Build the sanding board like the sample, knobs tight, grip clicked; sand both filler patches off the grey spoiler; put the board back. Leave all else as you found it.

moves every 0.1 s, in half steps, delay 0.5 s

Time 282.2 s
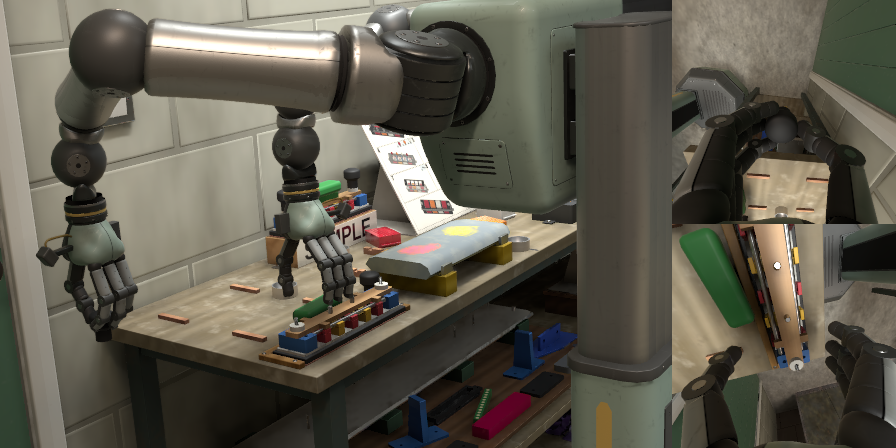C515 R482628630505599488570488430096t500441646i523556647m500555647r477557647e524531691 L403623593500600500419500558031t500522645i523485645m500474647r477487644e435522531

R534498574504514499500t500510500i500495500m500496500r500495500
R535498572504514499500t500510500i500496500r500495500
R533498572506514501500t500510500e554490532
R534498574506514501500t500501500i500498500m500498500
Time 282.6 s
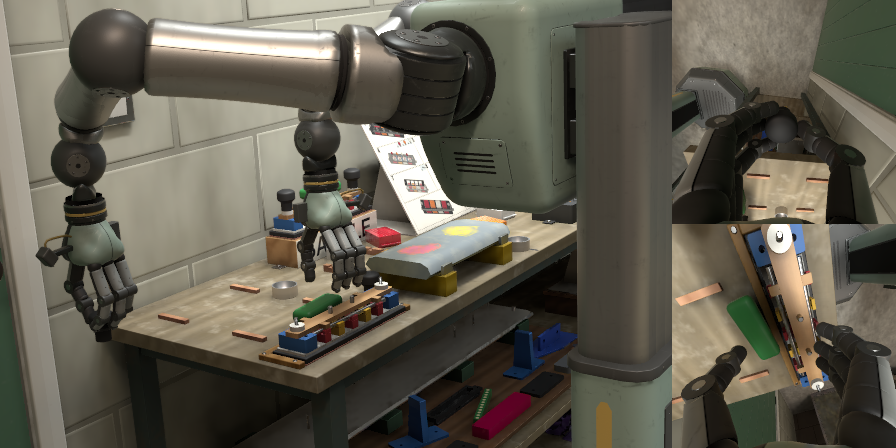C515 R489628646503600491562491422076t500447646i523543647m500541647r477545647e535530702 L403623593500600500419500558031t500522645i523485645m500474647r477487644e435522531

R533498572506514501500t500504499i500496499m500496499r500496499
R530498568504514499500t500502500i500499500m500499500r500499500
R528498558504512499500t500501500
R526498550503512501500t500504500i500499500m500499500r500499500
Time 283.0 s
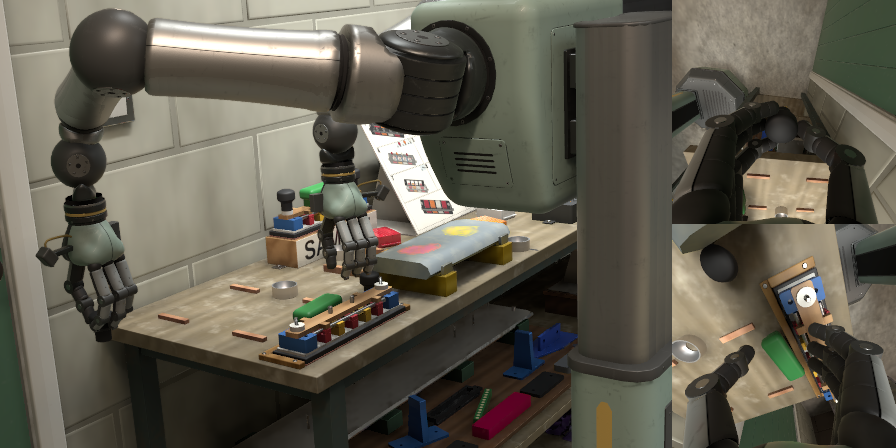C515 R495628661502600494554494416060t500457645i523535647m500535647r477536647e547529710 L403623593500600500419500558031t500522645i523485645m500474647r477487644e435522531

R519498536503508501500t500503500i500501500m500501500r500501500
R512498526503504501500
R506498513m500501500r500501500
hold
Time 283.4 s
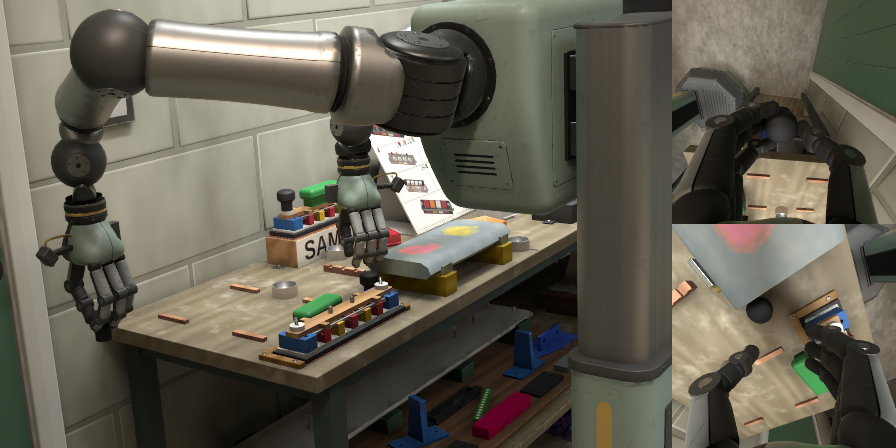C515 R502628677501600497545497410052t500462645i523532646m500532646r477532647e559528716 L403622593500600500419500558031t500522645i523485645m500474647r477487644e435523530

R502500499500502500500
hold
hold
hold
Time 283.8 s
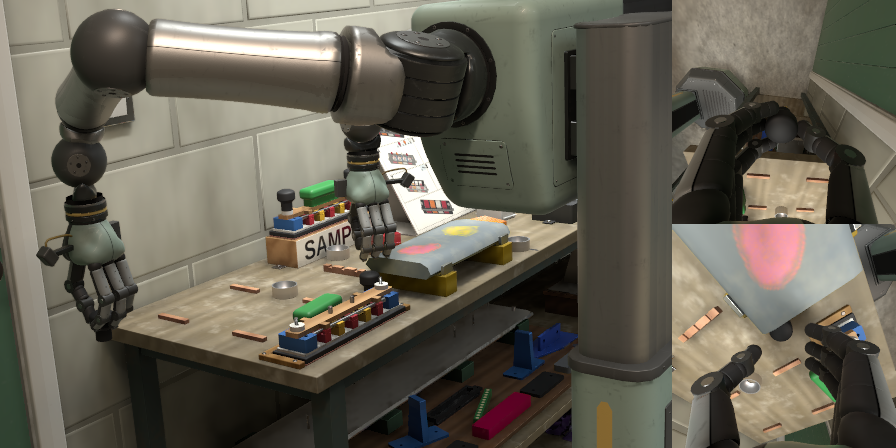C515 R505628686500600499539499408050t500465645i523532647m500532647r477533647e565528719 L403622593500600500419500558031t500522645i523485645m500474647r477487644e435523531

hold
hold
R501502497500494500500
R498506497502488499500
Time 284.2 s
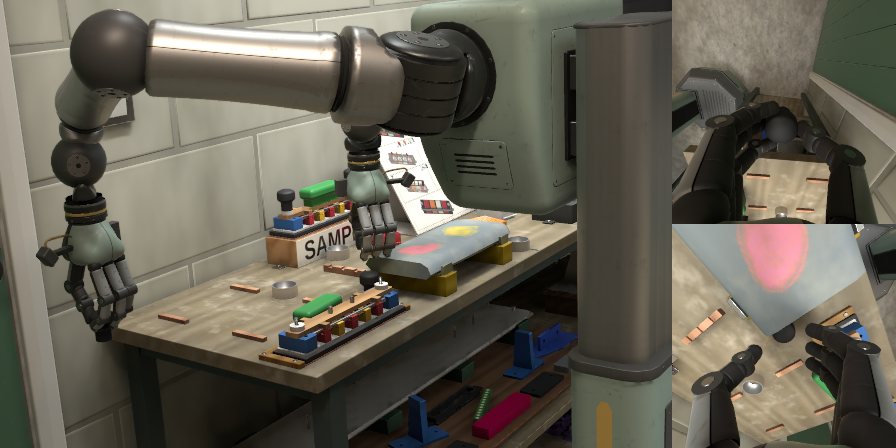C515 R505628686500600499538499408050t500465645i523533647m500533647r477533647e566528719 L403623593500600500419500558031t500522645i523485645m500474647r477487644e435523531

R495508496502486499500
R497508495501488502500e488498496
R501516497501492502500
R502524499500496500500
R502536499
R503540501t500502500i500498500m500498500r500498500
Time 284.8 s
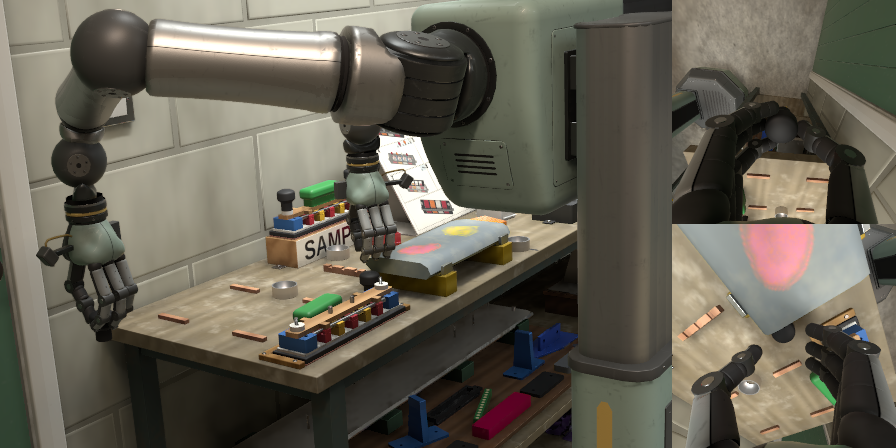C515 R505629686501600500543500410050t500465645i523533647m500533647r477533647e565528718 L403623593500600500419500558031t500522645i523485645m500474647r477487644e435523531

R503538501t500505500i500495500m500495500r500494500
R503530501t500509500i500491500m500492500r500491500
R503516501t500511500i500489500m500489500r500489500
R503504498500498500500t500512500i500489500m500489500r500489500
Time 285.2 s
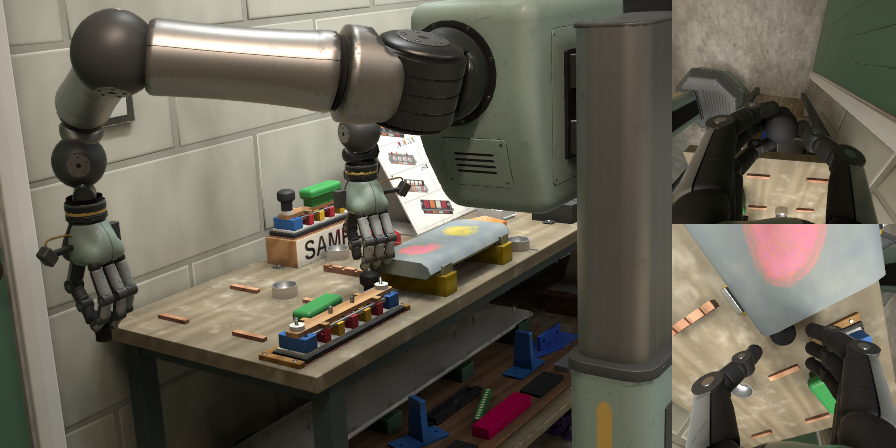C515 R504635685501600500548500412050t500465645i523533647m500533647r477533647e562530718 L403623593500600500419500558031t500522645i523485645m500474647r477487644e435522531

R502498499501500502500t500504499i500498500m500498500r500497500
R502498499t500509497i500497499m500496499r500497499
Rt500514495i500496498m500492497r500496498
Rt500514495i500495498m500490497r500495498
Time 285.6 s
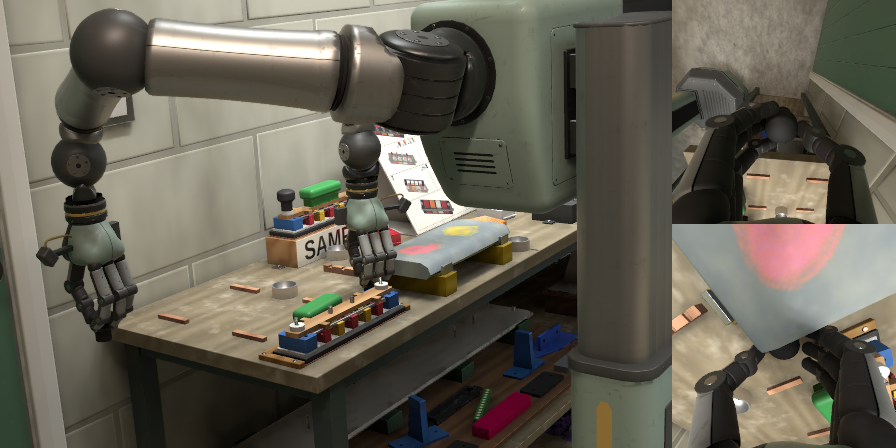C515 R504641686501600500548500412040t500470645i523527647m500527647r477527647e561534718 L403623593500600500419500558031t500522645i523485645m500474647r477487644e435522531

Rt500514495i500493498m500485496r500493498
hold
Rt500510497i500494499m500485496r500498500
Rt500508498i500496499m500487496r500501500
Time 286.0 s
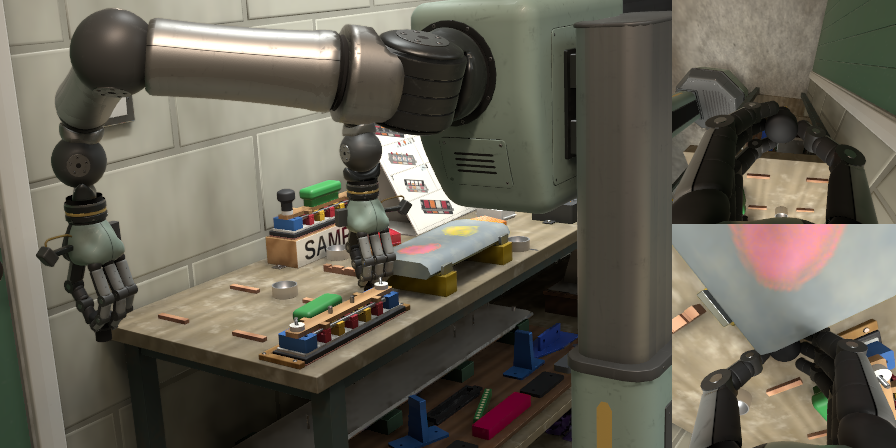C515 R504641685500600501548500412031t500476645i523520646m500525647r477520646e561534718 L403623593500600500419500558031t500522645i523485645m500474647r477487644e435522531

R502496499
R497488495
R492480488m500488497
R491470487
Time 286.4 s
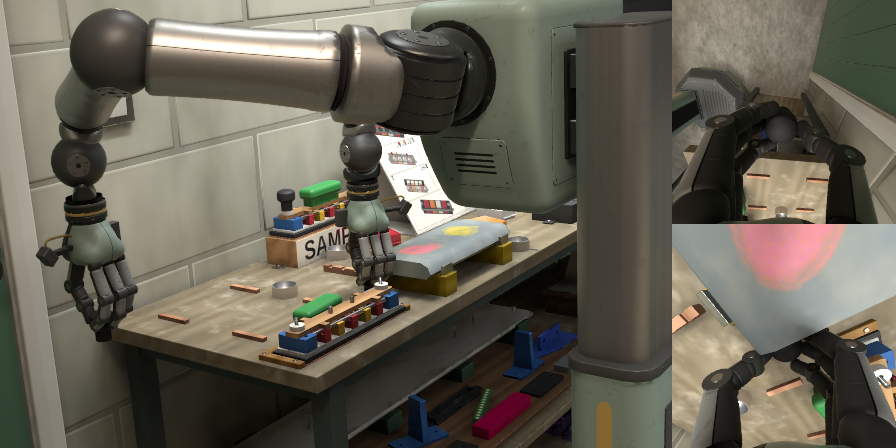C515 R504641685500600501548500412030t500478644i523519646m500526647r477513644e561535718 L403623593500600500419500558031t500522645i523485645m500474647r477487644e435522531

R495460489
R496452491
R500452493e497468495
R502470496e498478497
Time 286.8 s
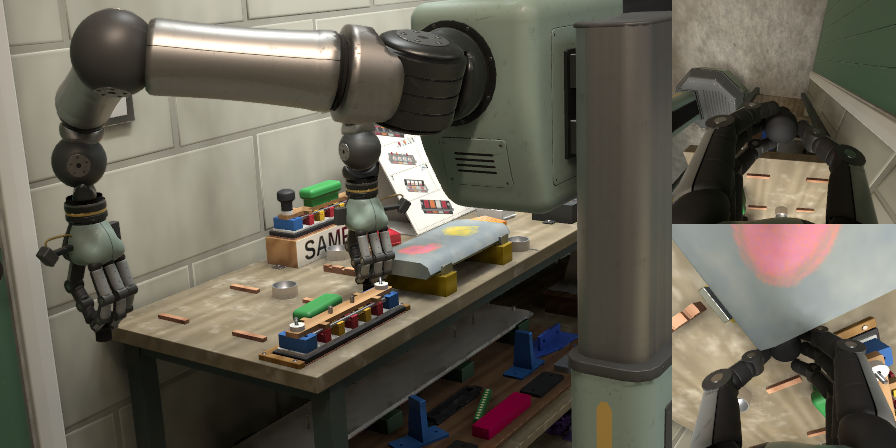C515 R503640685500600501548501412030t500477645i523519646m500525647r477514645e561534718 L403623593500600500419500558031t500522645i523485645m500474647r477487644e435522531

hold
R502498499
hold
hold
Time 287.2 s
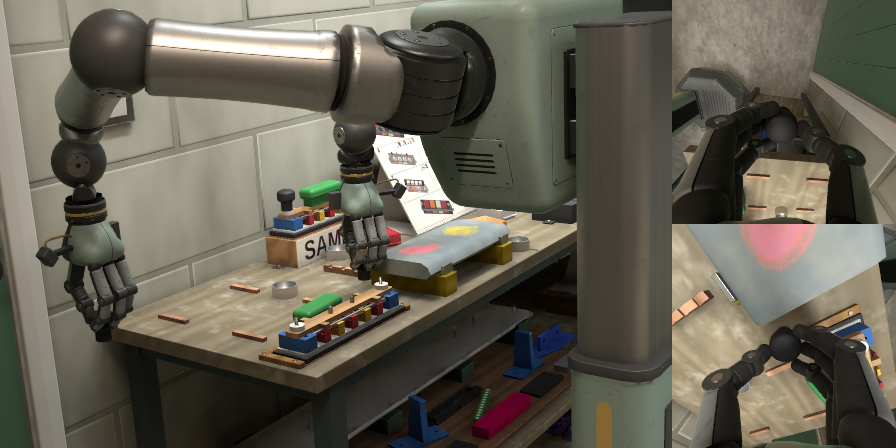C515 R502631682500600501548501412030t500477645i523519646m500525647r477515645e560530717 L403623593500600500419500558031t500522645i523485645m500474647r477487644e435522531

hold
R504484495500498500500 L525494505
R505470492500494500500 L550492515500498500500
R507464481499488498500e497468495 L577490523
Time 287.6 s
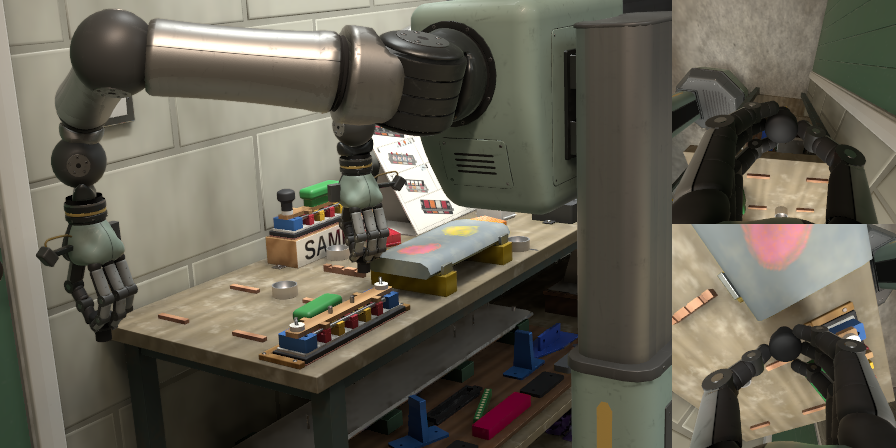C515 R502629682500600501548500412030t500477645i523519646m500525647r477515645e560527717 L403623593500600500419500558031t500522645i523485645m500474647r477487644e435523531

R510466467497480499500e486458485 L596488530499498498500
R511472455499474498500e481464486 L606488534499498498500
R512476449499470498500 L608488534499498498500
R510480450499470498500 L608488534499496498500
R510484453497472499500 L608488534
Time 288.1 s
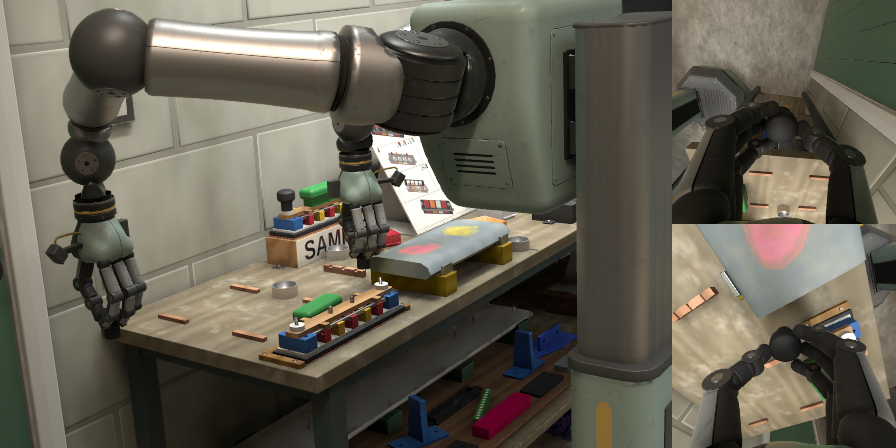C515 R502625681500600501550500414030t500477645i523519646m500525647r477515645e560523716 L410622595500600500418500558031t500522645i523485645m500474647r477487644e436522530

R511488459497476499500 L607488533499498498500e501486552
R510488465499478498500 L608488534499498498500e507466565
R508492468499482498500 L607488535499496498500e509466568
R507496471499484498500 L605490532
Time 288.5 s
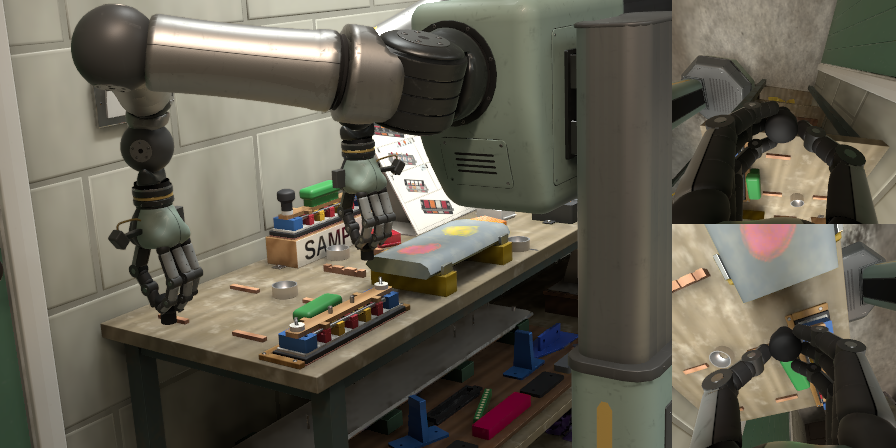C515 R504619671502600500567499425030t500477645i523519646m500525647r477515645e556517713 L432619603500600500417501556031t500522645i523485645m500474647r477487644e435521534

R508500476499486498500 L590494527499498498500
R506502480500488500500 L572502522499498498500
R505508482500490500500 L553510515
R505512485500492500500 L538514511
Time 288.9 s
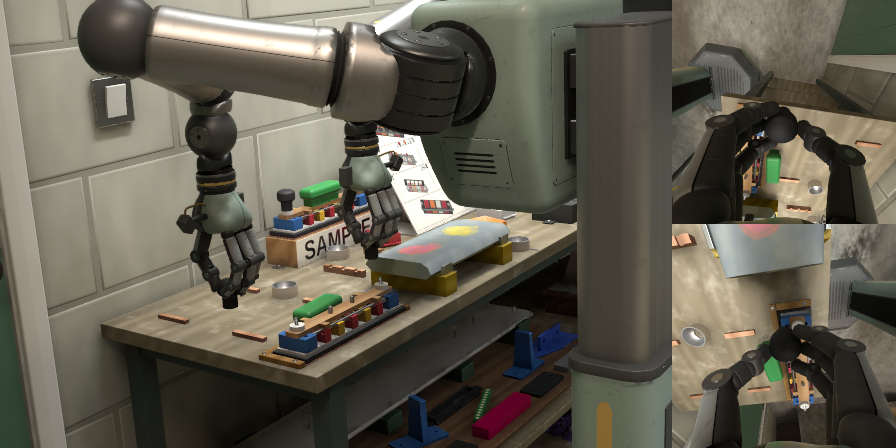C515 R506617663503600499579497438030t500477645i523519646m500525647r477515645e552516711 L455617610501600499416501555031t500522645i523485645m500474647r477487644e436515547

R503514491 L520516506
R502514496500498500500 L510516501
R502508499 L503510498
R502502499 L502504499
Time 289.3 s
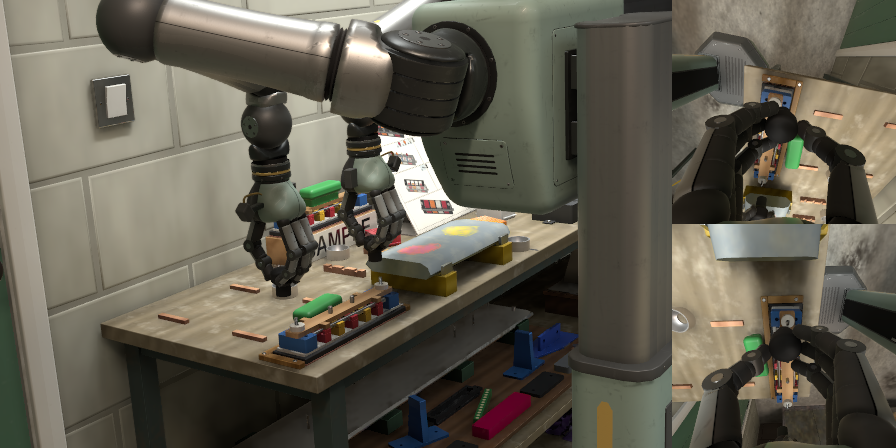C515 R507617659503600499584496446030t500477645i523519646m500525647r477515645e550516710 L471617616501600499415502553031t500522645i523485645m500474647r477487644e438515557

Ri500497499m500487496
hold
hold
hold
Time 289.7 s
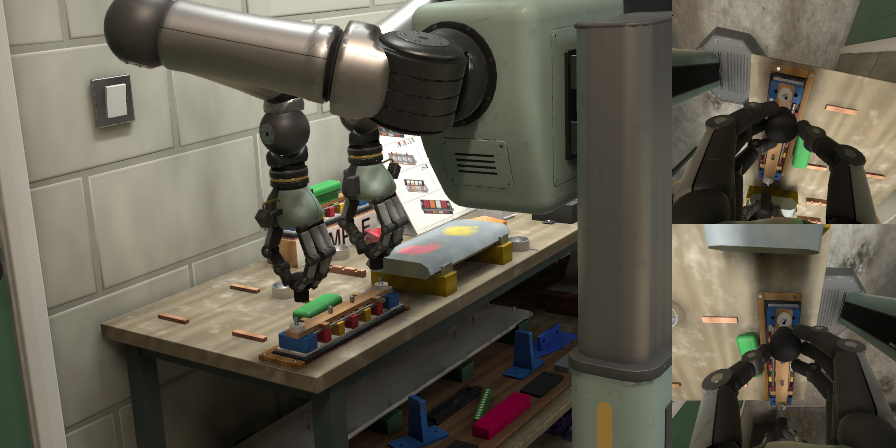C515 R507620657504600499586496449030t500477645i523519646m500525647r477515645e548518709 L477620617502600499415502553031t500522645i523485645m500474647r477487644e438518562

hold
hold
hold
hold
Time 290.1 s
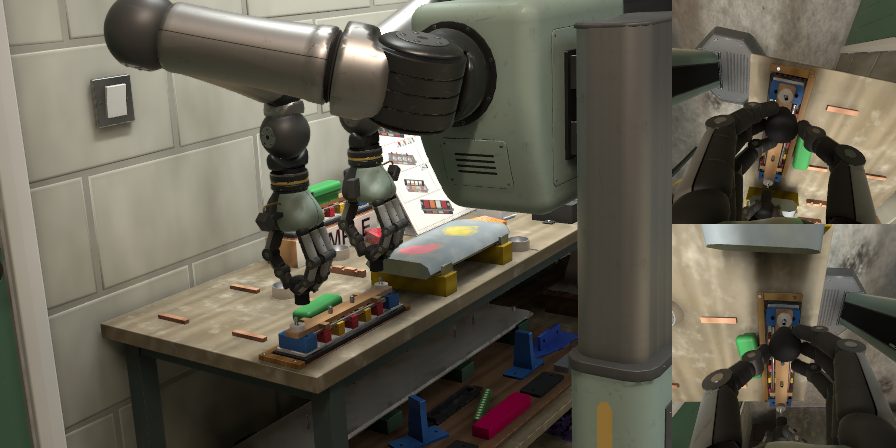C515 R507621657504600499586496449030t500477645i523519646m500525647r477515645e548518709 L477621617502600499415502553031t500522645i523485645m500474647r477487644e438518562

R501498497
hold
hold
R502500499
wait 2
R503500501 L499500496
R504504502 L497504492
R507506503 L497506492502498499500t500489497
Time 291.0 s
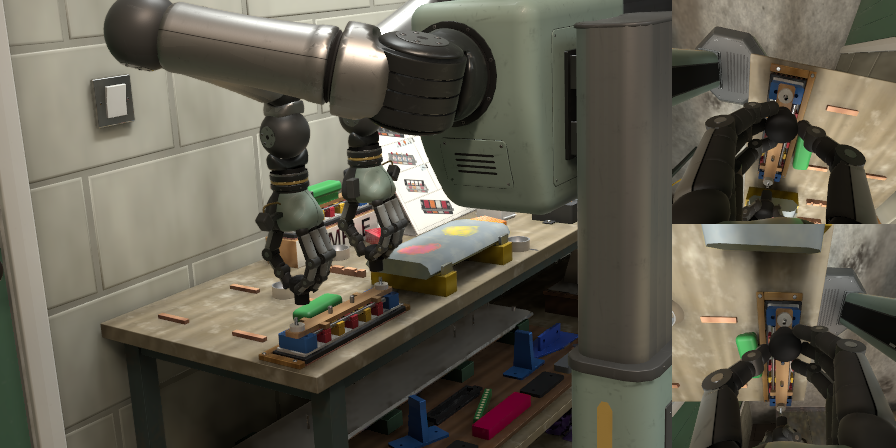C515 R507621657504600499586496449030t500477645i523519646m500525647r477515645e548518709 L477621617502600499415502553031t500522645i523485645m500474647r477487644e438518562

R507504503498500501500t500508498 L496506493
R505504504 L496504493
R505504504 L497504492m500519494r500500501
R505504504 L497506492i500499500m500518494
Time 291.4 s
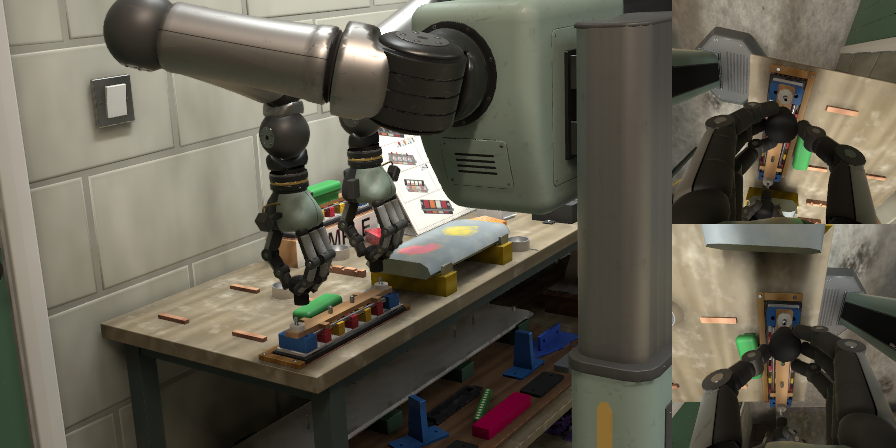C515 R507621657504600499586496449030t500477645i523519646m500525647r477515645e548519709 L476622617502600499415502553031t500522645i523485645m500474647r477487644e438519562

R507506503 L496506493r500499500
R506506501i500498500r500501501 L496504493t500489497m500516495
R506506501 L497504492502500499500t500490497r500499500
R503506501 L501506494m500517495
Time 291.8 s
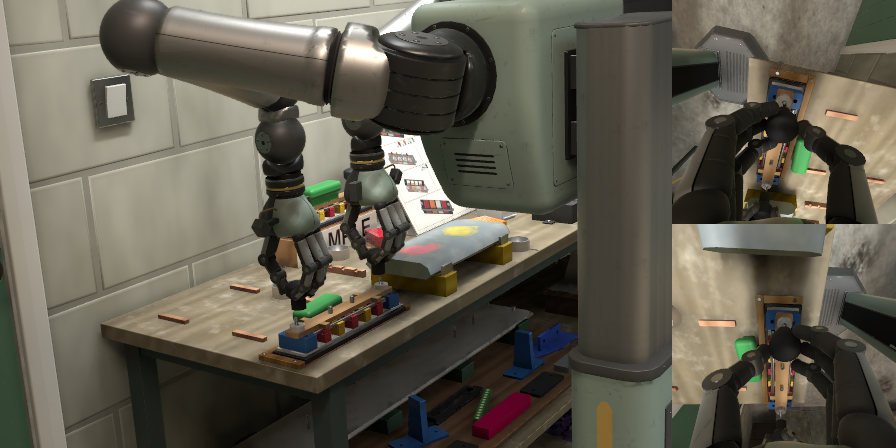C515 R508623658503600498586496449030t500477645i523519646m500525647r477515645e549519710 L475623616502600499415502552031t500523645i523486645m500474647r477487644e437520560

R502508499t500508498m500488497 L501508497t500489497i500501500
R502508499t500507498i500499500 L502510499e502500506
R502506499m500489497e497500499 L502510499r500501500e502500506
R502498499r500501500 L502498499e500502500
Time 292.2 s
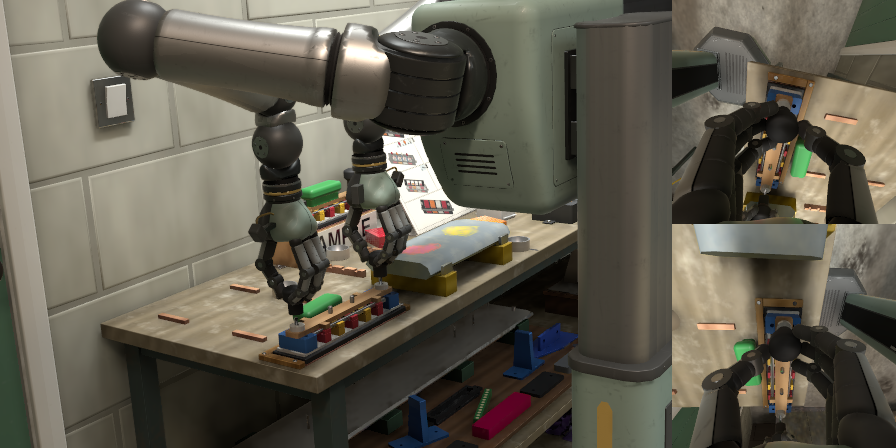C515 R509624659503600498586496449030t500477645i523519646m500525647r477515645e550520711 L474624614502600500415502552032t500523645i523485645m500474647r477486645e437521558

R502494499t500506498 Le499504498
hold
hold
hold
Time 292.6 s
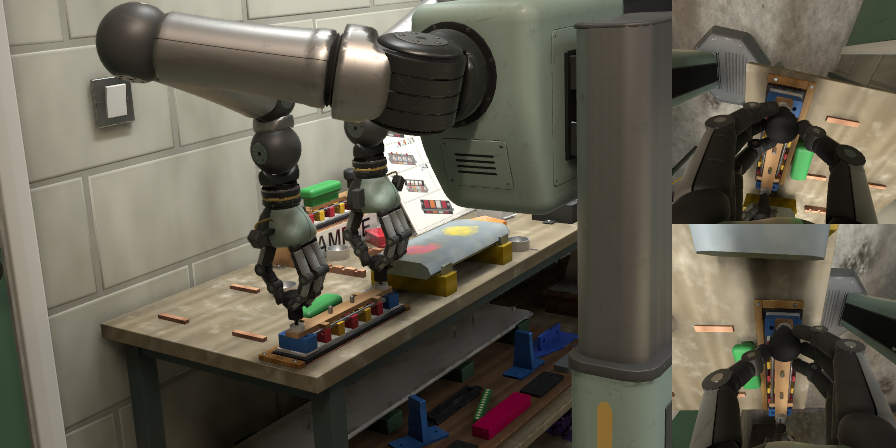C515 R509626659504600498586496449030t500476645i523519646m500525647r477516645e550522711 L474626614503600500415502552032t500523645i523485645m500474647r477486645e436521557

hold
Rt500508498r500499500
R502502499 Lt500490497m500516495r500499500
R502504499t500509498i500498500m500488497
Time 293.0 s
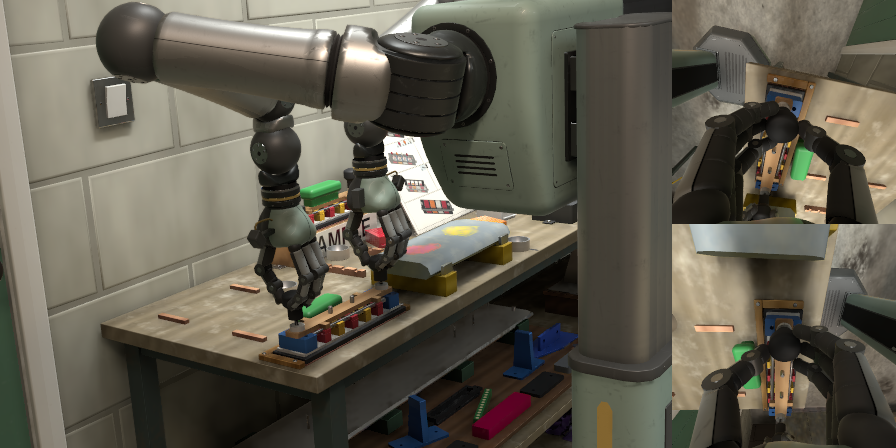C515 R509626659503600498586496449031t500476645i523519646m500524647r477517646e550521711 L474626614503600500415502552032t500523645i523485645m500474647r477486645e436521557

R501504497i500498499
R501504497
R502502499
R502498499t500507498i500499500m500489497
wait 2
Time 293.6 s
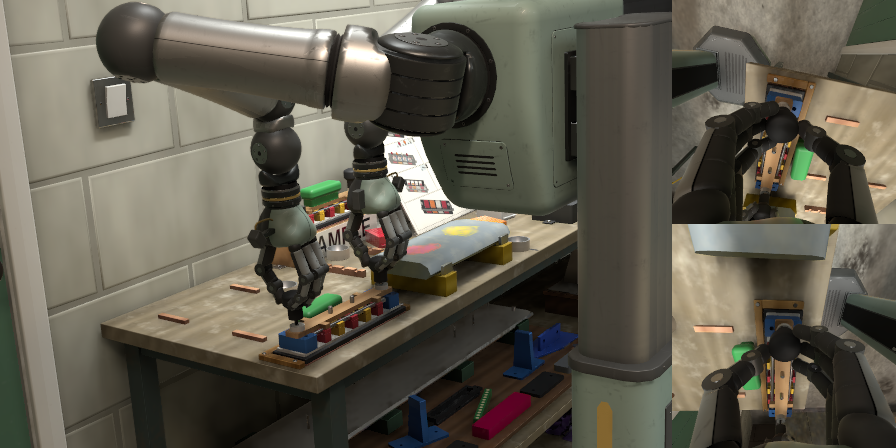C515 R509627659503600498586496449030t500476645i523519646m500525647r477516645e550522711 L474626614503600500415502552032t500523645i523485645m500474647r477486645e436521557

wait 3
L502488499
L503480501
L508478505
Rt500506498r500501500 L513480508
L515488512
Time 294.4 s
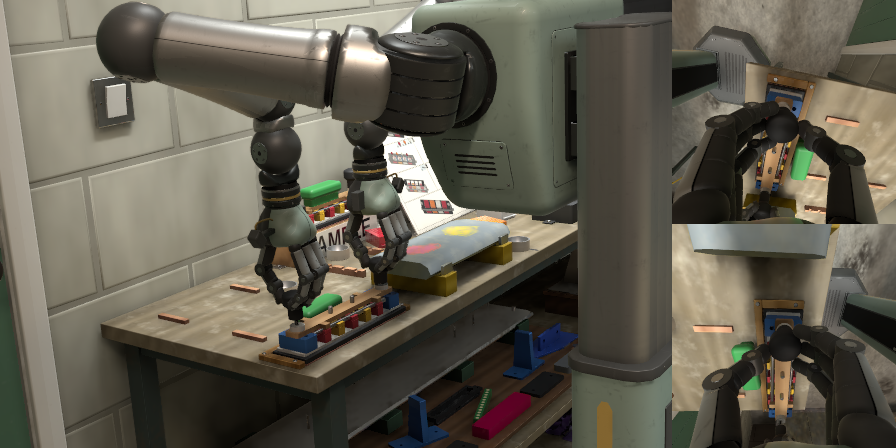C515 R509627659503600498586496449030t500477645i523519646m500525647r477516645e549522711 L474626614503600500415502552032t500523645i523485645m500474647r477486645e436521557

Rm500490497 L515494512
Rm500489497
Rt500507498r500499500 L506498501
Rt500508498m500488497
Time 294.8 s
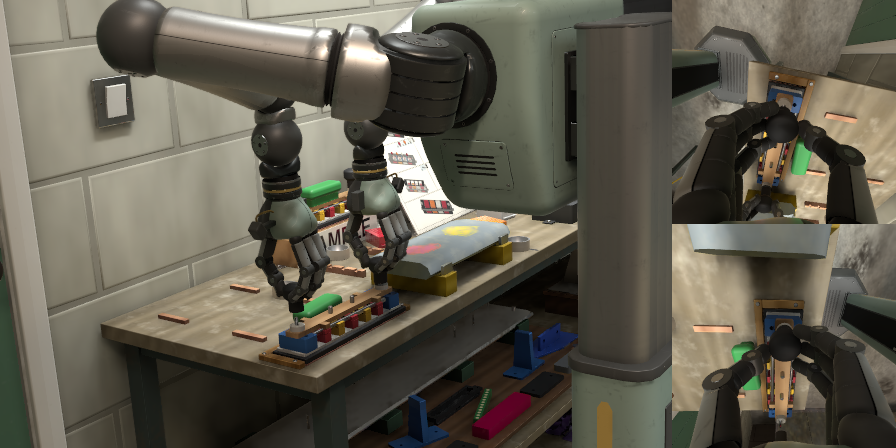C515 R509627659503600498586496449030t500477645i523519646m500525647r477516645e549522711 L475623615503600500415502553032t500523645i523485645m500474647r477486645e437520557

Ri500498500 L502498499
hold
Ri500498499
hold
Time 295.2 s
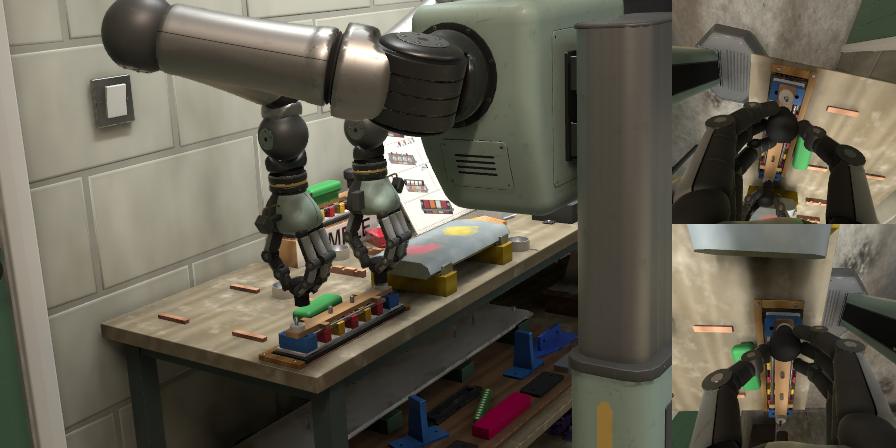C515 R509627659503600498586496449031t500476645i523519646m500525647r477517646e549522711 L477621617503600500415502552032t500523645i523485645m500474647r477486645e437519560

Rt500506498i500499499m500489497 L500498500
Ri500499500r500501500
hold
Rt500507498
Rt500508498i500498500m500488497r500499500
hold
Ri500498499m500488496
hold
